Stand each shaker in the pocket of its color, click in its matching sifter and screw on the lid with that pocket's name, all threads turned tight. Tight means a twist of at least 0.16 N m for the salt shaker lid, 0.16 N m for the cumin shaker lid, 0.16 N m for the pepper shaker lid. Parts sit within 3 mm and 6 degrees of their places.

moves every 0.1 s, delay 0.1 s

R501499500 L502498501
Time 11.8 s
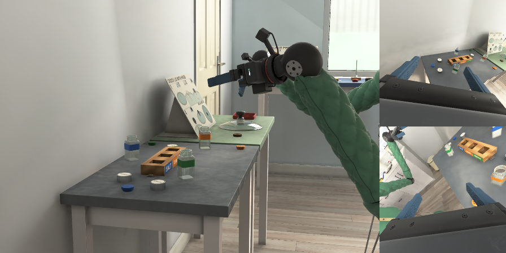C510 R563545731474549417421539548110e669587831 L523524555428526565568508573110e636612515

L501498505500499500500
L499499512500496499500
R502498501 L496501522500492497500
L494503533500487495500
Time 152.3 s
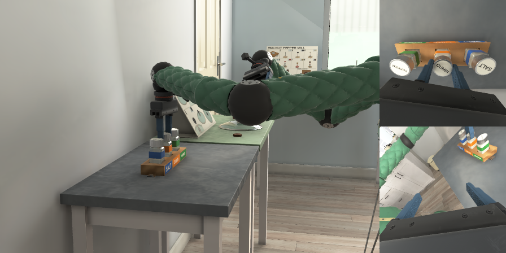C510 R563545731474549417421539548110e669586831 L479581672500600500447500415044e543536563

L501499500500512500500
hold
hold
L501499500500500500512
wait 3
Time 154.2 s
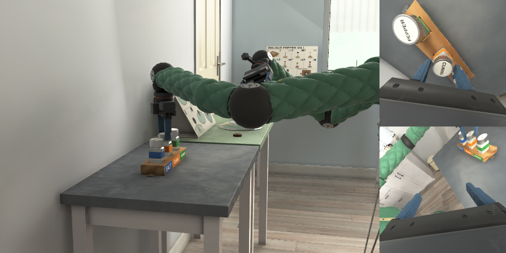C510 R563545731474549417421539548110e669586831 L479582672500600500547500412056e543538563

L502498500500448500500
L502498500500447501500
L501499500500448501500
L501499500500447500500
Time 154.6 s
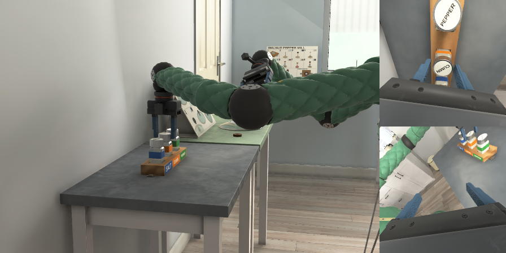C510 R563545731474549417421539548110e669586831 L479581672500600500595500470056e543539563

L501498500500447500500
L501498500500447500500
L501498500500447500500
L501498501500448501500
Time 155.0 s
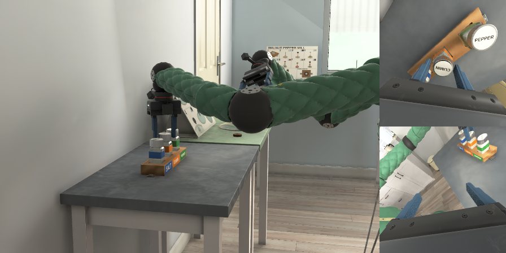C510 R563545732474549417421539548110e669586831 L479582672500600500589500546056e543541563

L501498501500447501500
L502499500500447500500e498505507
L502498500500447500500
L501498500500447500500
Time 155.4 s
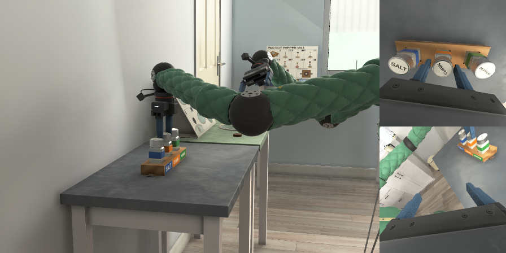C510 R563546731474549417421539548110e669586831 L479582672500600500531500595056e543543564

L501498500500447500500
L501499500500448500500
L501499500500448500500
L501498500500448500500
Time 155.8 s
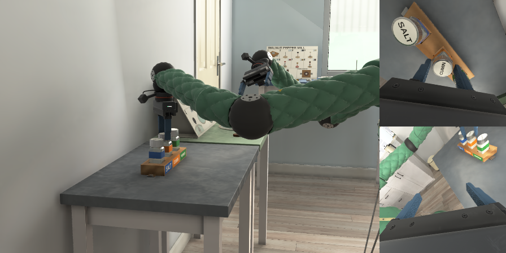C510 R563545731474549417421539548110e669586831 L479582672500600500455500589056e543545564

L501498500499447500500
L502498500499447500500
L501499500500449500500
L501499500500457500500
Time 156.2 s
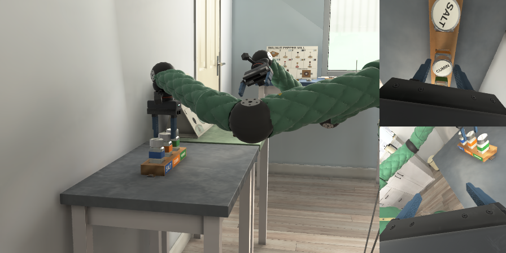C510 R563545732474549417421539548110e669586831 L479582672501600499405501531056e544548565

L501498500500467500500
L502498501500481500500
hold
L501498500
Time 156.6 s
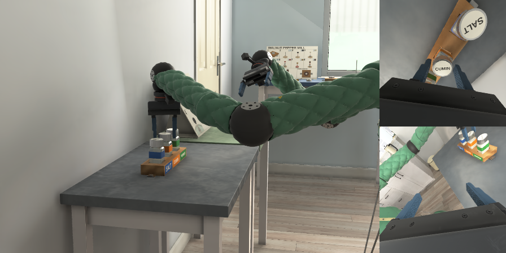C510 R563545731474549417421539548110e669586831 L479582672501600500400501491056e544551566

L501498500500500501460
L501498500500500501460
L501498500500501500460
hold
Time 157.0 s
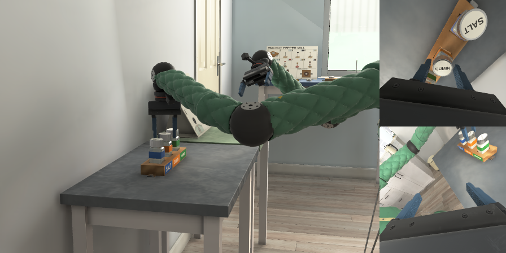C510 R563545731474549417421539548110e669586831 L479581672500600500400500491046e544551566

L501499500500500500490
L501499500500500500490
L501499500500502500490
L501499500500511500500
L501499500500523500500
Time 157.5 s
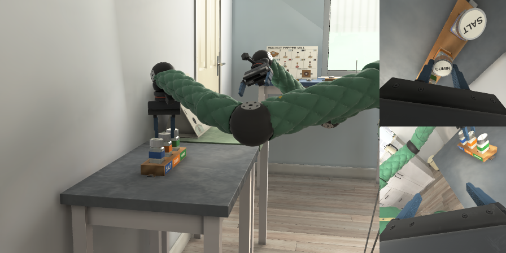C510 R563545732474549417421539548110e669586831 L479581672500600500400500495043e544550566

L501499500500536500500
L501499500500544500500e497493504
L501499500500548500500
L501499500500548500500
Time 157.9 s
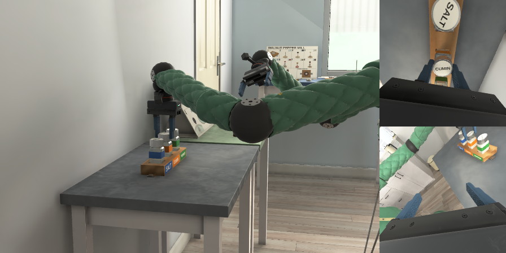C510 R563545731474549417421539548110e669586831 L479582672500600500412500547043e544548565

L501499500500549500500
L501499500500549500500
L501499500500549500500
L501499500500548501500
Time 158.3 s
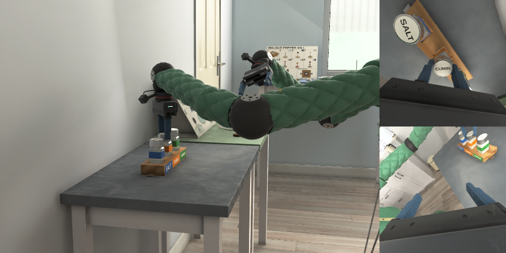C510 R563545731474549417421539548110e669586831 L479582672500600500466500594043e543546565

L501499500500548501500
L501499500500548500500
L500499500500549500500
L500499500500547501500
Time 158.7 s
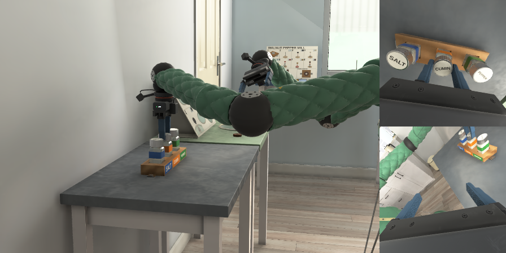C510 R563545731474549417421539548110e669586831 L479582672500600500536500593043e543544564

L501499500500540501500
L501499500500531501500
L500499500500518501500
hold
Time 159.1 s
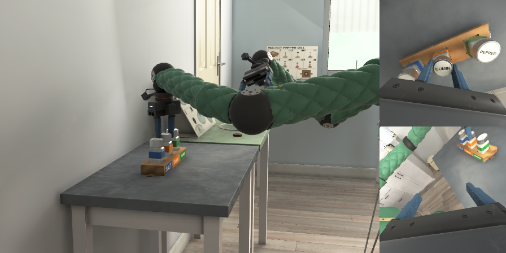C510 R563545732474549417421539548110e669586831 L479582672500600500578499563043e543542563

hold
L501498500500500500500
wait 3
L501498500500500500522
hold
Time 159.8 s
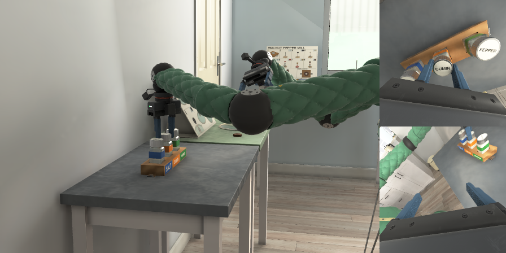C510 R563545731474549417421539548110e669586831 L479582672501600501579499561043e543542563

hold
hold
hold
hold
L501491500500500501500
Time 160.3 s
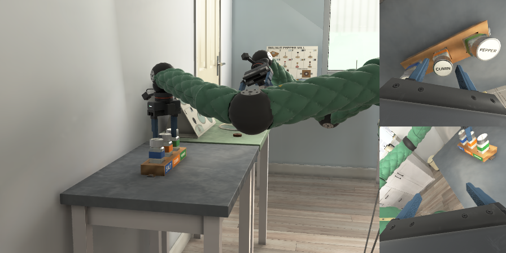C510 R563545731474549417421539548110e669586831 L479582672501600501579499561065e543542563

L500483501500500502500
L500478501504496506500
L501478502507492510500
L503479500509490512500
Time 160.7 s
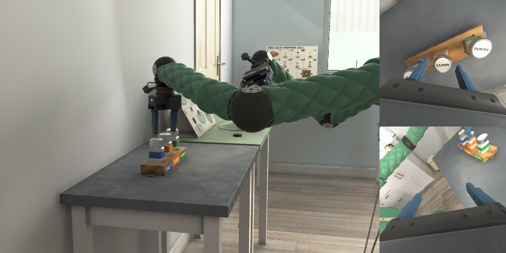C510 R563546732474549417421539547110e669586831 L479576672494600504577502564065e544540562

L507481499510489512500
L511485497510489513500
L515489497509490513500
L517492496509490512500
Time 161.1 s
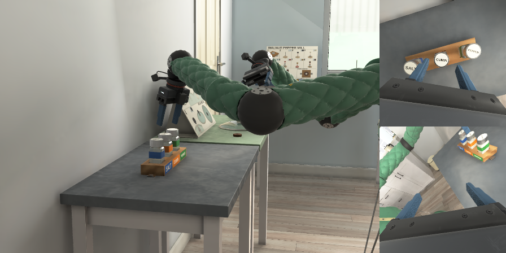C510 R563545731474549417421539548110e669586831 L482569671475596515565505576065e548540552

L517494495510490512500
L517494495510490512500
L517492495510489513500
L516491496509490512500
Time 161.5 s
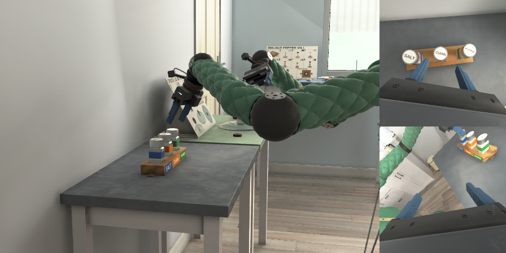C510 R563545731474549417421539548110e669586831 L489566669455586523552504586065e554542541

L516489496509490512500
L513487497507492509500
L510487497504495506500
L507490498502498503500
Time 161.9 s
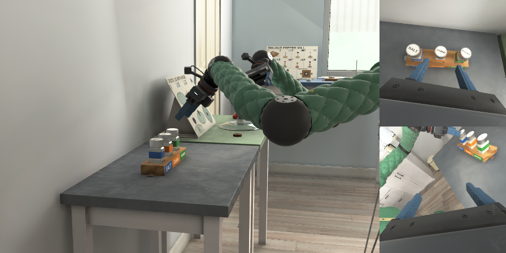C510 R563545731474549417421539548110e669586831 L494562667439575526540500592065e559544534

L505494500
L502496501
hold
L501498500
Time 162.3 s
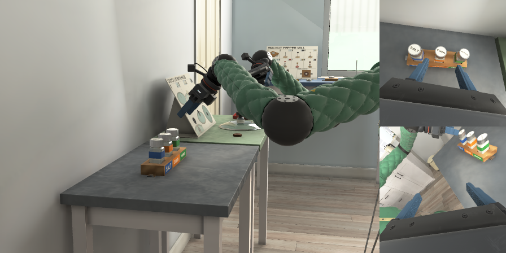C510 R563545731474549417421539548110e669586831 L495560667438574526539500592065e560543532

hold
hold
hold
hold
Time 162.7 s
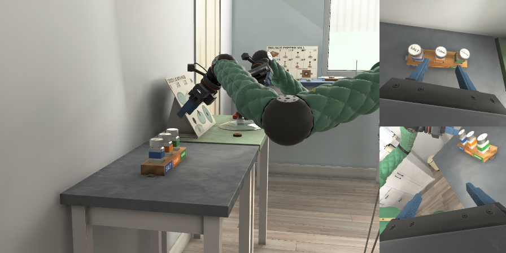C510 R563545731474549417421539548110e669586831 L495560667438574526539500592065e560543532

hold
hold
hold
hold
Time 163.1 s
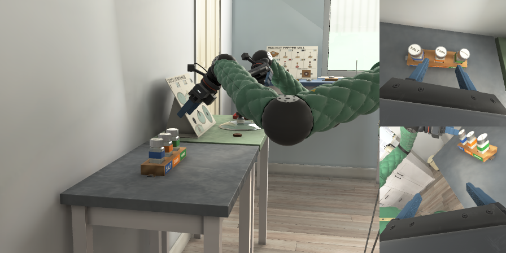C510 R563545731474549417421539548110e669586831 L495560667438574526539500592065e560543532

done
